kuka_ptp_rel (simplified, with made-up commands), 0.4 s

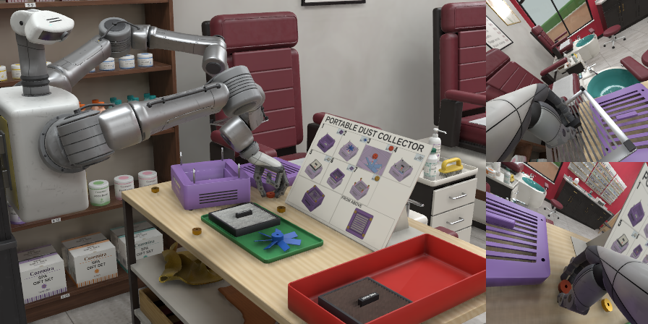R joints 100 26 -109 70 -106 66 -75, 723 -44 16, 1 0 -100, 85 -53 0, 24, tips 15 30 134, 26 70 135, 7 72 135, -11 47 60. L joints 108 53 -106 71 -94 60 -116, 780 220 204, 0 0 -100, -94 -34 0, 7, tips 16 -37 134, 25 -60 135, 7 -60 134, -11 -47 60. Torso joints 645. Base. Camera -277 -1427 669, 52 80 -31, 84 -55 -1

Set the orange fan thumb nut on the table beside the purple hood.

R: PTP_REL {A1 0.31, A2 0.16, A3 0.14, A4 0.18, A5 0.22, A6 0.22, A7 -0.15}
R: GRIP(31.7)
R: SET_thumb({thumb_x -0.5, thumb_y -3.7, thumb_z 0.2})
R: SET_index({index_x 0.0, index_y 3.6, index_z 0.0})
R: SET_middle({middle_x 0.0, middle_y 2.3, middle_z 0.0})
R: SET_ring({ring_x 0.0, ring_y -3.3, ring_z 7.3})
L: GRIP(0.0)
